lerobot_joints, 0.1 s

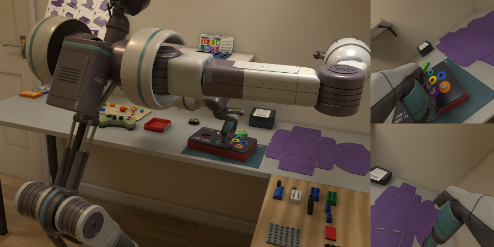R joints 122 84 -90 95 77 -60 23, 714 -635 282, 0 1 -100, 99 -16 0, 119, tips 21 -14 152, 30 130 154, 6 130 155. L joints 93 3 -91 107 29 -105 100, 559 -247 63, 1 1 -100, -100 -7 -1, 9, tips 24 -37 133, 26 -79 135, 9 -54 93. Torso joints 439. Base. Camera -881 -785 729, 83 43 -36, 48 -88 5
{"right_j1.pos": 122.1, "right_j2.pos": 84.0, "right_j3.pos": -90.1, "right_j4.pos": 94.6, "right_j5.pos": 77.5, "right_j6.pos": -60.2, "right_j7.pos": 23.1, "right_grip.pos": 100, "right_thumb_x.pos": 21.3, "right_thumb_y.pos": -13.6, "right_thumb_z.pos": 151.9, "right_index_x.pos": 29.9, "right_index_y.pos": 129.6, "right_index_z.pos": 153.6, "right_middle_x.pos": 5.8, "right_middle_y.pos": 130.3, "right_middle_z.pos": 154.5, "left_j1.pos": 92.7, "left_j2.pos": 3.1, "left_j3.pos": -90.9, "left_j4.pos": 107.1, "left_j5.pos": 29.2, "left_j6.pos": -104.6, "left_j7.pos": 100.4, "left_grip.pos": 8, "left_thumb_x.pos": 24.4, "left_thumb_y.pos": -37.1, "left_thumb_z.pos": 133.3, "left_index_x.pos": 26.3, "left_index_y.pos": -79.2, "left_index_z.pos": 134.9, "left_middle_x.pos": 8.8, "left_middle_y.pos": -54.2, "left_middle_z.pos": 93.0, "t1.pos": 438.7, "forward.pos": 0.0, "left.pos": 0.0, "turn_left.pos": 0.0}

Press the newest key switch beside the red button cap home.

{"right_j1.pos": 122.1, "right_j2.pos": 84.0, "right_j3.pos": -90.1, "right_j4.pos": 94.6, "right_j5.pos": 77.5, "right_j6.pos": -60.2, "right_j7.pos": 23.1, "right_grip.pos": 100, "right_thumb_x.pos": 21.2, "right_thumb_y.pos": -13.5, "right_thumb_z.pos": 151.9, "right_index_x.pos": 30.0, "right_index_y.pos": 129.5, "right_index_z.pos": 153.6, "right_middle_x.pos": 5.7, "right_middle_y.pos": 130.2, "right_middle_z.pos": 154.5, "left_j1.pos": 92.7, "left_j2.pos": 3.1, "left_j3.pos": -90.9, "left_j4.pos": 107.1, "left_j5.pos": 29.3, "left_j6.pos": -104.6, "left_j7.pos": 100.4, "left_grip.pos": 8, "left_thumb_x.pos": 24.4, "left_thumb_y.pos": -36.6, "left_thumb_z.pos": 133.5, "left_index_x.pos": 26.2, "left_index_y.pos": -79.5, "left_index_z.pos": 135.1, "left_middle_x.pos": 8.8, "left_middle_y.pos": -54.3, "left_middle_z.pos": 93.3, "t1.pos": 438.7, "forward.pos": -0.1, "left.pos": 0.0, "turn_left.pos": 0.0}
